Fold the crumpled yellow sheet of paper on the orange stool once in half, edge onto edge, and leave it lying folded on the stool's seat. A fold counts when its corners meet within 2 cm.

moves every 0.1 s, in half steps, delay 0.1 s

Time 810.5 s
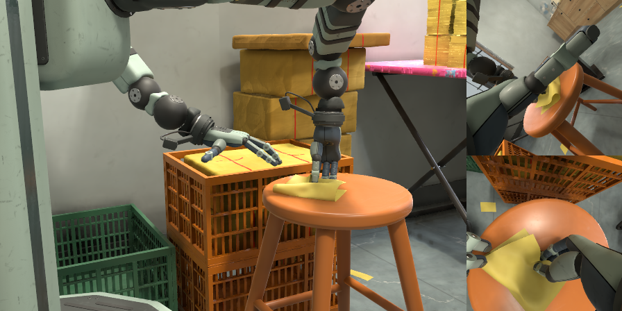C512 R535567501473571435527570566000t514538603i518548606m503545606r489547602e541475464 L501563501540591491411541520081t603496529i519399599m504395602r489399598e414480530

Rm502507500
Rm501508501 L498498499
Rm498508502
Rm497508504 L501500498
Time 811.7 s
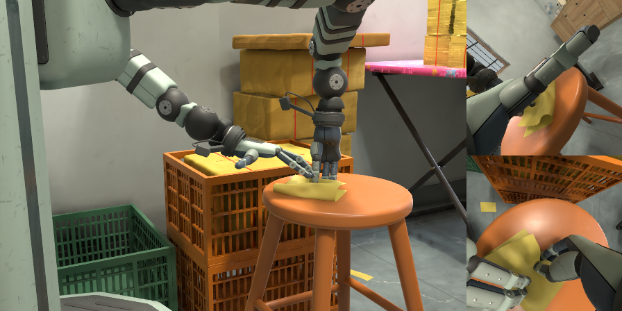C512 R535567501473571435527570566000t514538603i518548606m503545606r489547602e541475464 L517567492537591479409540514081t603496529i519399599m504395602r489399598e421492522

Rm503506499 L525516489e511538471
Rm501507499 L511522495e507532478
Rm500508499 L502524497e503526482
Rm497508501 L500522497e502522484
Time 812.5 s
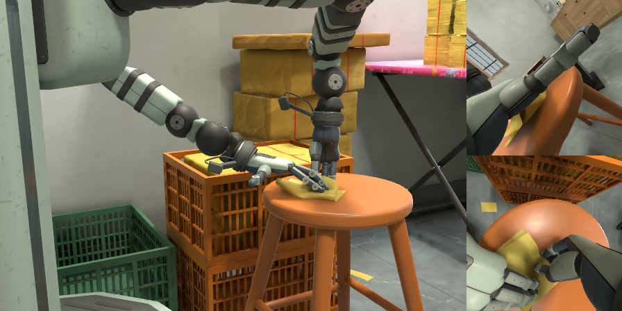C512 R534566501473571435527570566000t514537603i518547606m502545604r489547602e541475464 L521574489538590481410541515081t603496529i519399598m502392600r488398598e423503514

Rm500500502
Rm502502503
Rm502504503
Rm502506503
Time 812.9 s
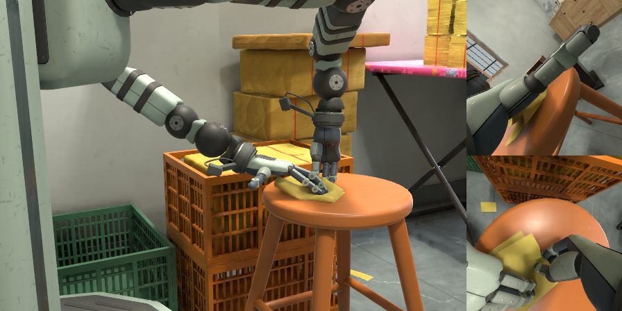C512 R535567501473571435527570566000t514537603i518547606m503544606r489547602e541475464 L521575489538591482410541515081t603496529i519399599m503393601r489399598e423503514

Rm503507502 L498500499
Rm502509500
hold
Rm499509499
Rm497509501
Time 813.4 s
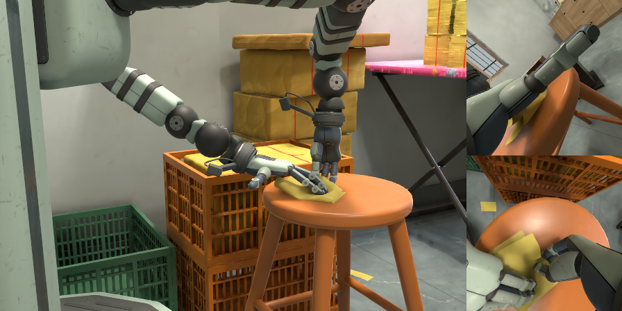C512 R535567501473571435527571565000t514537603i518547606m505545604r489547602e541475464 L521575489538591482410541515081t603496529i519399599m503393601r489399598e423503514

Rm496510503 L498490499503500500500
Rm496508504 L497476498506500499500
Rm497505504 L488470489506500499500
Rm499502503 L475474474506500499500
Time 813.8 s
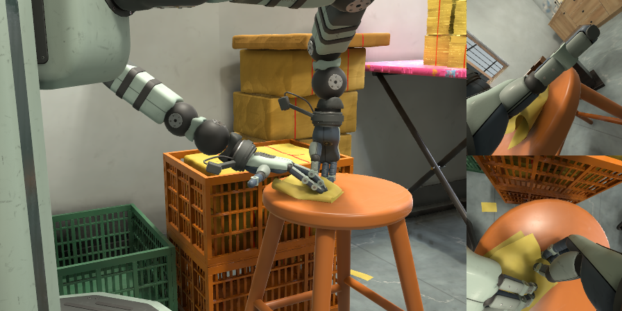C512 R534567501473571435527571566000t514537603i518547606m503545603r489547602e541475465 L521573489538591484410541516081t603496529i519399599m503394601r489399598e423501515

Rm501501503 L462482460
Rm502501503 L457490451503500500500
Rm502502503 L463504456
Rm503504503 L473520465e490526497
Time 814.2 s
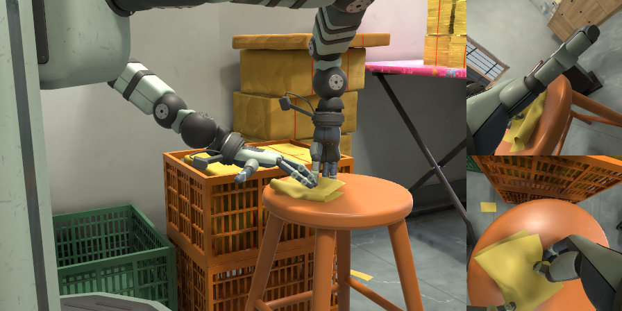C512 R535567502473571435527570566000t514537603i518547606m503544605r489547602e541475465 L514569481539591487410541517081t603496529i519399599m503394601r489399598e420497520

R497496498504500501500m503506502 L485530479e487540491
R495490496514500505500m501507500 L495530494e488538489
R496488495518500506500m499509499 L501522506e494524491
R499492494515502503500m497506499 L503512512e499510494
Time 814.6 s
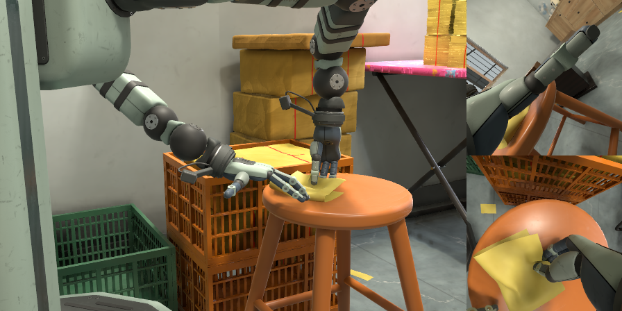C512 R534566501472573438526568569000t514537603i518547606m506547607r489547602e543475461 L511574477539591487410541517081t603496529i519399599m503394601r489399598e418503519

R498496499512502501500m498498499 L504504515e500502497
R497498498509500502500m499494499 L504500515
R498498496509500502500 L504500515
R499498494509502502500 L505498516
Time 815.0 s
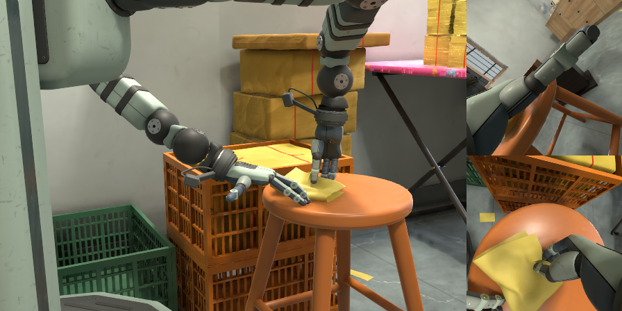C512 R534566501471578445525562574000t514537603i518547606m503549605r489547602e545474455 L512576480539591487410541517081t603496529i519399599m504394601r489399598e418504518

R500500497507502500500 L505498511m500501501
R500504497 Lm499501501
R498506499 Lm500501500
R498508499
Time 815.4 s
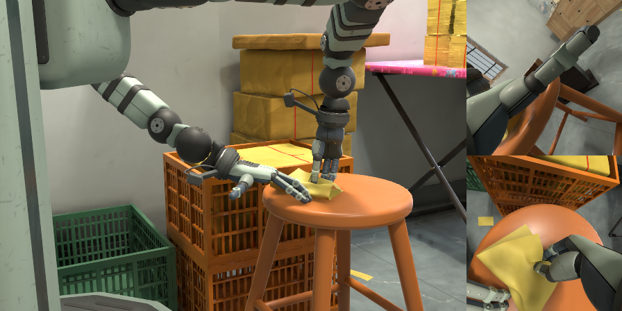C512 R534566501470580449525558577000t514537603i518547606m503546605r489547602e546474451 L513576482539591487410541517081t603496529i519399599m504395602r489399598e418504518

R498506499
Rm500500501
hold
Rm500501502
Rm500502502
L496490499
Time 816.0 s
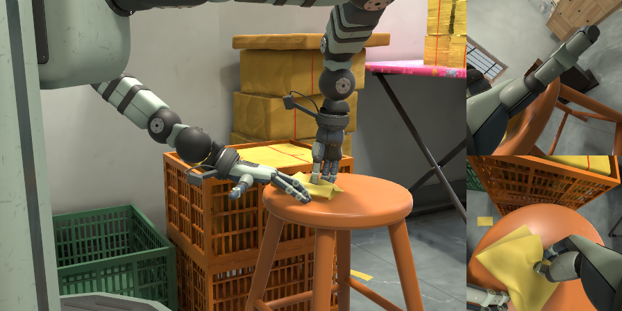C512 R534567501470581449526558577000t514537603i518547606m503545606r489547602e546475451 L513576482539591487410541517081t603496529i519399599m504395601r489399598e418504518

Rm501503501 L491476496503500500500
Ri499497499m501504500 L486460505507500498500
Rm501505500 L485448521508500499500
Ri499496498 L482452544506500499500
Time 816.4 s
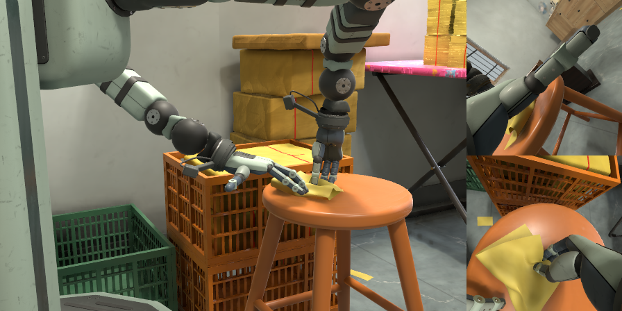C512 R534567501470581449526558577000t514537603i518547606m504545605r489547602e546475451 L511570483540591489411541519081t603496529i519399599m504395601r489399598e417501521

Ri500497499m499506500 L481472566503500500500e468474534
Ri500498499m498506501 L486496577
Rm497506503 L493510577
Ri500498500 L498522560
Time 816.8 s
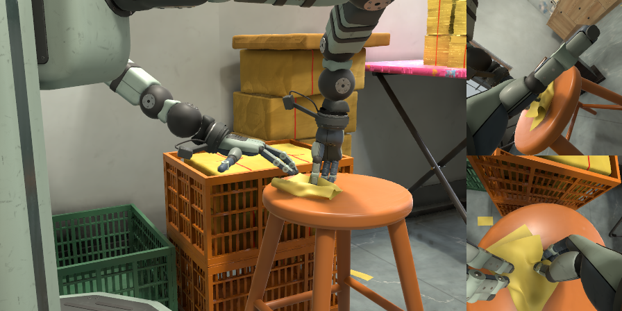C512 R534567501470581449525558577000t514538603i518547606m503545603r489547602e546475451 L508566496540591491411541519081t603496529i519399599m504395601r489399598e412494528

Rm498504504 L500536534
R500502497500500500500m499504503 L499540512
Rm501504503 L497534500
Rm502504502 L495524496501500498500
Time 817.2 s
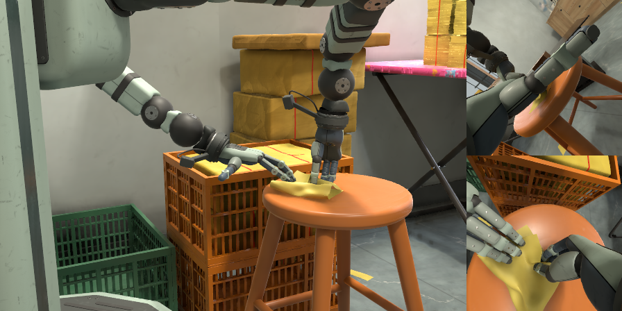C512 R534567501470581449525558578000t514537603i518547606m502545606r489547602e546475451 L508573503540591491411541519081t603496529i519399599m504395601r489399598e411498527

Ri500498499m503504502 L493518492
Ri499497498m503504501 L492512491
Rm502505500 L489506487
Rm500506500 L488504486m500500501
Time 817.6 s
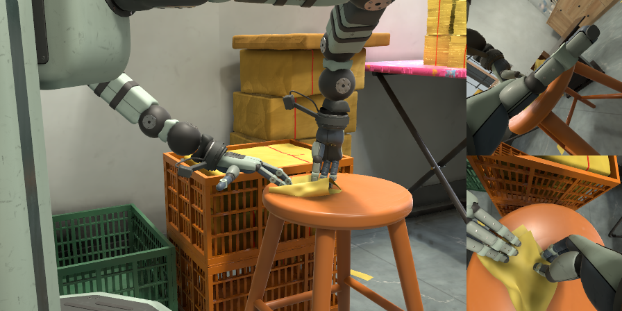C512 R534567501470581449526558577000t514537603i518548606m505545606r489547602e546475451 L507576502541591491411542519081t603496529i519398598m503394601r489399598e411501526

R498502499i500497499m498506500 L488502486
Ri500498500m497505501 L488502489
Rm497505502
Rm496505503
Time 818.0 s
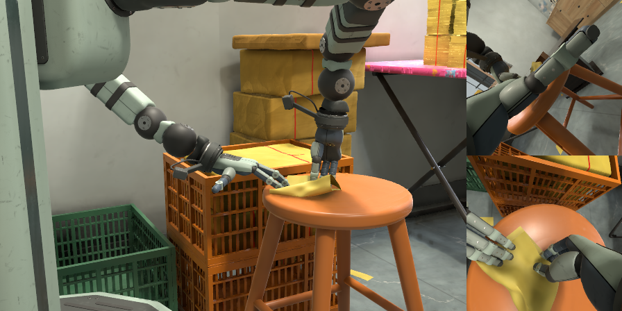C512 R534567501470581449525558577000t514537603i517548606m504546604r489547602e546475451 L505576500541591492411542519081t603496529i518398598m503392601r488399598e410501526

Rm497504503
Rm498503503
Rt498485501m500503503
Rm502503503
hold
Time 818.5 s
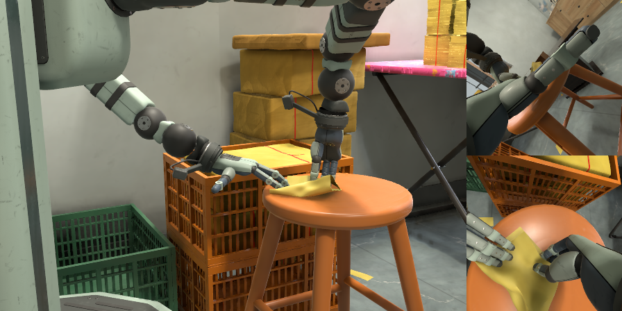C512 R534567501470581449525558578000t514535603i517547606m502545606r489547602e546475451 L505576500541591491411541519081t603496529i518398598m503392601r488399598e410501526

Rm503505502
Rm503506501
Rm501505500
Rm499505500
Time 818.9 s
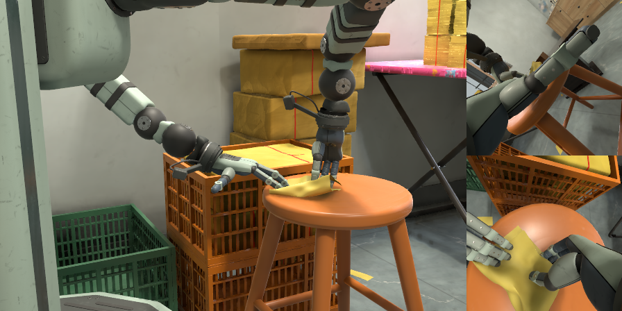C512 R534567501470581449526558577011t512522604i517546606m505544606r489547602e546475451 L505576500541591491411542519081t603496529i519398598m503392601r489399598e410501526

Rm497505500
Rm497506502
Rm496507503
Rm496509505
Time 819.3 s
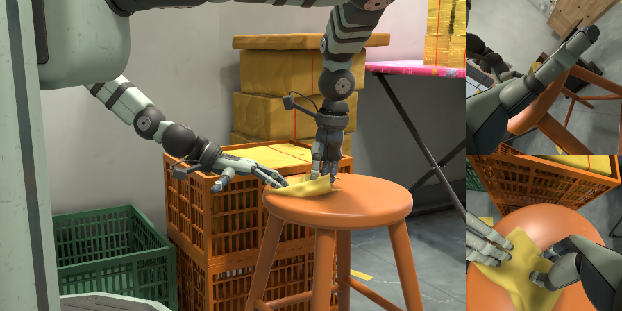C512 R534567501470581449525558577011t512522604i517546606m503544603r489547602e546475451 L505576500541591491411542519081t603496529i519398598m503392601r489399598e410501526

Rm497508504
Rm500508504
Rm502508504
R501500498498500499500m503508504 L498502499499500502500
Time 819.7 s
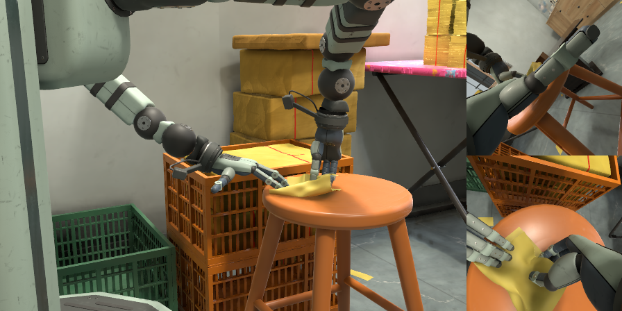C512 R534567501470581449525558578011t512522604i517546606m502546605r489547602e546475451 L505576500541591491411542519081t603496529i519398598m503392601r489399598e410501526

R500492500497500498500m503508503 L498502499495500504500
R506490505498500496500m503506502 L498502499493500502500
R515492511498500496500m500500499
R524496515500500497500m498496498
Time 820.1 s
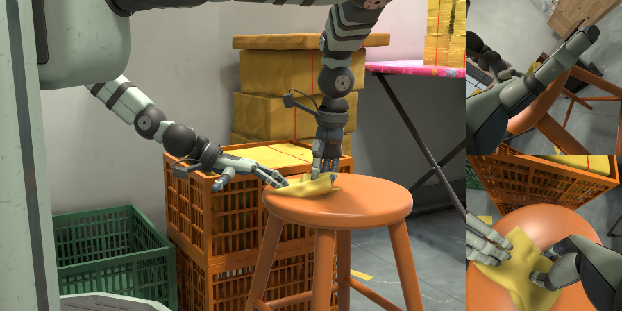C512 R535566501471581448526558577014t512522604i517546606m505550608r489547602e546474452 L505576499540591489411542518081t603496529i519398598m503392601r489399598e410501526

R529494519500500497500
R529490519502500494500
R527482517505500489500m500499499
R526472509511500485500m500499499e506494482
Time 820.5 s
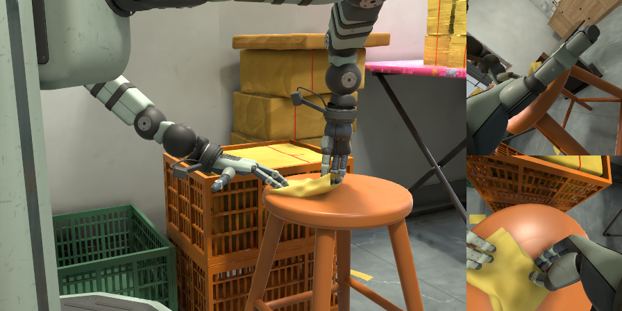C512 R541565505473581448528558577012t512522604i517546606m503547606r489547602e545473455 L505576499540591488411542518081t603496529i519398598m503392601r489398598e409501526

R523456499517500483500e513490452
R516448485523500485500
R506464485517500490500
hold
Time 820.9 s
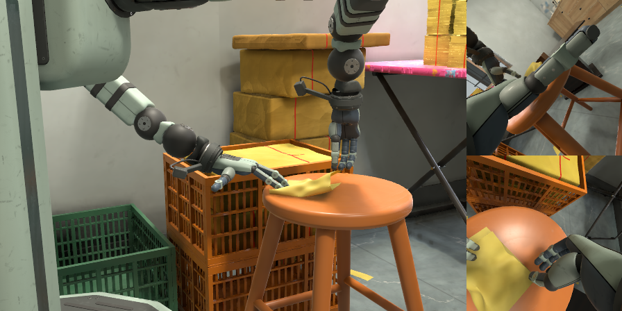C512 R546557505483589459534545583012t512522604i517546606m503546605r489547602e547471446 L505576499540591488411542518081t603496529i519398598m503392601r489398598e409502526

R498498499
hold
R498498499 L498498499500500500500
hold
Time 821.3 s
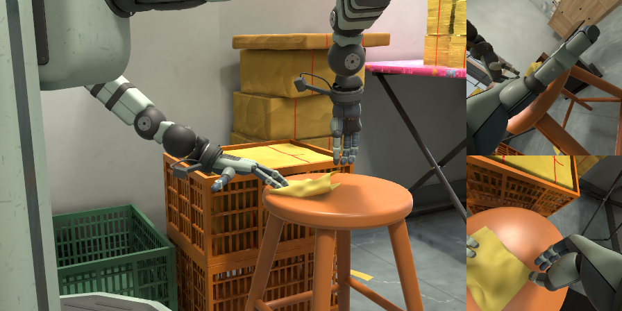C512 R546556504484591461534542584012t512522604i517546606m503546605r489547602e547471443 L505576499540591488411542518081t603496529i519398598m503392601r489398598e409501526

hold
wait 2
R480486480498500506500 L500500500
R460476460495500511500 L501502498500500503500
R452480450496498512500
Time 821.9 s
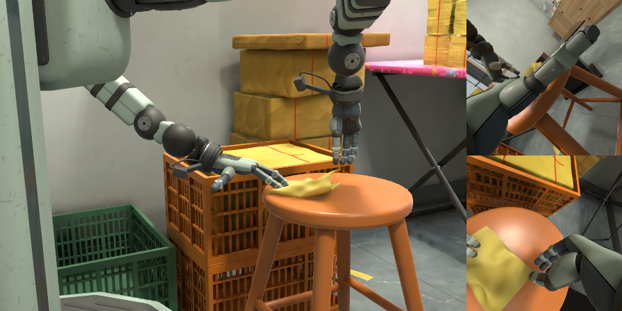C512 R545555503483590460534543584012t512522604i517546606m503546605r489547602e548471442 L505576499541591488411542518081t603496529i519398598m503393601r489399598e409501526

R459496450499498512500
R467512454499500512500 L498504499500502503500
R474522464500500510500
R485532479
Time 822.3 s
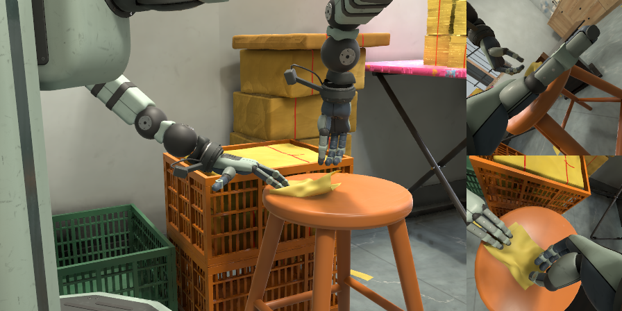C512 R536554493475588459529547583011t512522604i517546606m503546605r489547602e548471433 L505576499540591488411541518081t603496529i519398598m503393601r489399598e410501526

R495536494
R498534499
R498530499
R500524500
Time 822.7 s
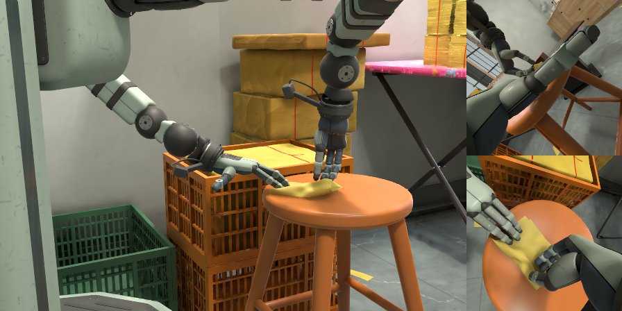C512 R534561490473587459528548583011t512522604i517546606m503546605r489546602e548473432 L505576499540591488411541518081t603496529i519398598m503392601r489398598e410501526

R499520502
R500518503
R500518503
hold
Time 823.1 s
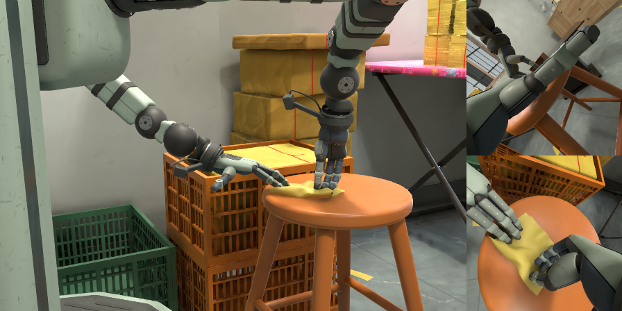C512 R534565491473587459528548583011t512522604i517546606m503545605r489546601e548474434 L505576499540591488411541518081t603496529i519398598m503393601r489399598e410501526

Rr500501501
hold
hold
R498502499
hold
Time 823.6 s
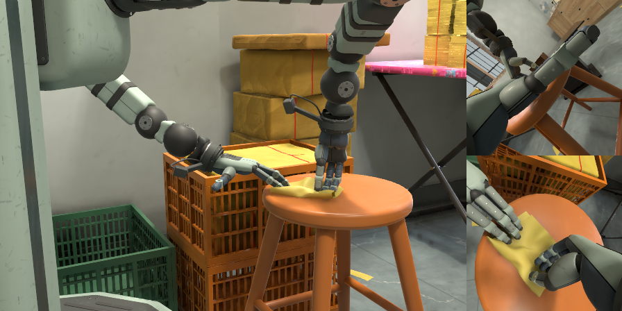C512 R535567491473587459528548583011t512522604i517546605m503545605r489545602e548475435 L505576499540591488411541518081t603496529i519398598m503392601r489398598e410501526

L496504499
L490504500
L486504502
L486502502m500503501
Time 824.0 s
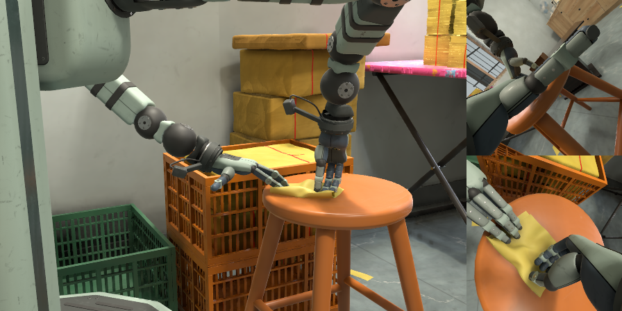C512 R534567491473587459528548583011t512522604i517545605m503545605r489545602e548475435 L504576499540591488411541518081t603496529i519397598m503392601r489398598e410501526

L490502503
hold
hold
R501486498500502497500
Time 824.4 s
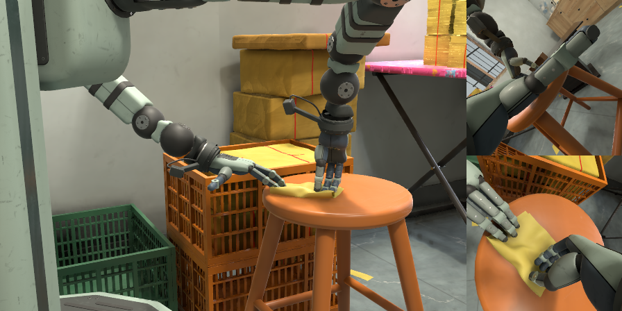C512 R534567491473587459528548583011t512522604i517545605m503545605r489545602e548475435 L503576500539591488411541519081t603496529i519398598m503392600r489398597e409501527

R501472498501502496500
R502460497505500494500
R506452492509500492500
R519446487515502489500
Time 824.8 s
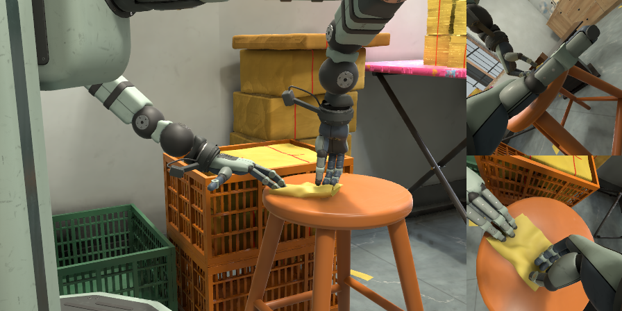C512 R535561491476589461530545584011t512522604i517546605m503546605r489546602e548473432 L503576500539591488411541519081t603496529i519398598m503392600r489398597e409501527

R534446478521502485500
R550458469526502482500
R563474465528502479500
R575486458531500478500
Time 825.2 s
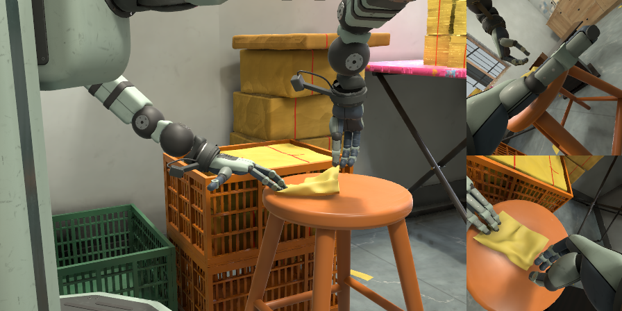C512 R544552486486596476535527590011t512522604i517546605m503546605r489546602e546474416 L503576500539591488411541519081t603496529i519398598m503392600r489398597e409501527

R575492458527500480500e460522406
R550496472517500487500e475504449
R520498490e491498481
hold
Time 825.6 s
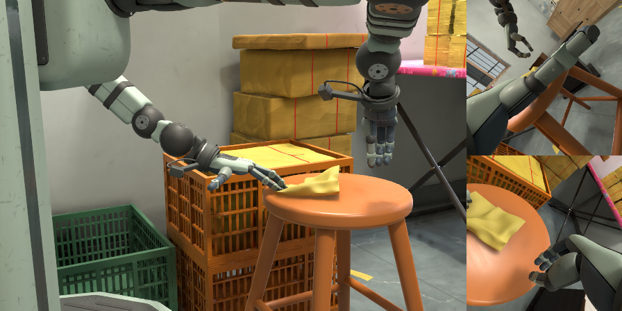C512 R557551480497600492537508592011t512522604i517546605m503546605r489546602e539478397 L503576500539591488411541519081t603496529i519398598m503392600r489398598e409501527

hold
L497492500502498501500
L496480502504498501500
L496470505
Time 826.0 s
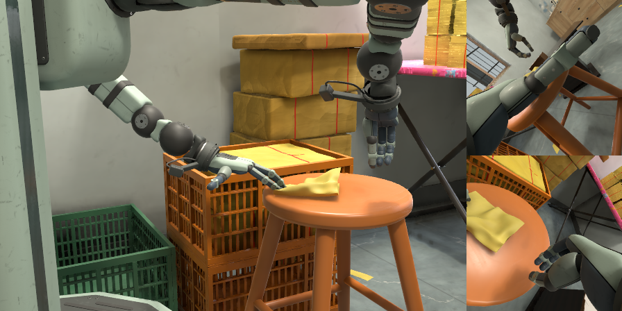C512 R557551480497600492537509592011t512522604i517546605m503546605r489546602e539479397 L503575500539591489410541518081t603496529i519399598m503394601r489399598e408500528

L494464508503500500500
L489464515503500500500
L482468524503500500500
R498498499 L472476539
